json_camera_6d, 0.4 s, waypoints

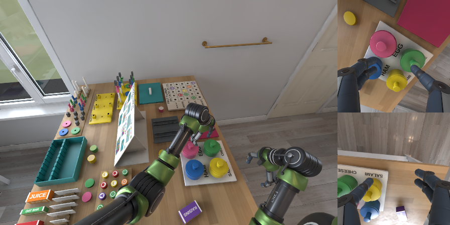R 392 264 698, 0 70 71, 33 67 -66, 90, tips 0 -54 145, 12 53 146, -12 53 146. L 173 137 816, -1 72 70, 86 -35 37, 73, tips 0 46 145, 12 -44 147, -12 -44 147. Base. Camera 1691, 0 -70 -71
{"right": {"position": [0.392, 0.264, 0.698], "rotation": [0.943, -0.233, 0.236, 0.332, 0.671, -0.663], "gripper": 0.090, "thumb": [0.000, -0.054, 0.145], "index": [0.012, 0.053, 0.146], "middle": [-0.012, 0.053, 0.146]}, "left": {"position": [0.173, 0.137, 0.816], "rotation": [-0.505, -0.605, 0.615, 0.863, -0.348, 0.366], "gripper": 0.073, "thumb": [0.000, 0.046, 0.145], "index": [0.012, -0.044, 0.147], "middle": [-0.012, -0.044, 0.147]}, "base": [0.000, 0.000, 0.000]}

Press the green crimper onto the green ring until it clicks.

{"right": {"position": [0.392, 0.264, 0.699], "rotation": [0.943, -0.234, 0.235, 0.332, 0.670, -0.664], "gripper": 0.089, "thumb": [0.000, -0.054, 0.145], "index": [0.012, 0.053, 0.146], "middle": [-0.012, 0.053, 0.146]}, "left": {"position": [0.074, 0.140, 0.784], "rotation": [-0.504, -0.603, 0.618, 0.863, -0.341, 0.372], "gripper": 0.075, "thumb": [0.000, 0.046, 0.145], "index": [0.012, -0.045, 0.147], "middle": [-0.012, -0.045, 0.147]}, "base": [0.000, 0.000, 0.000]}
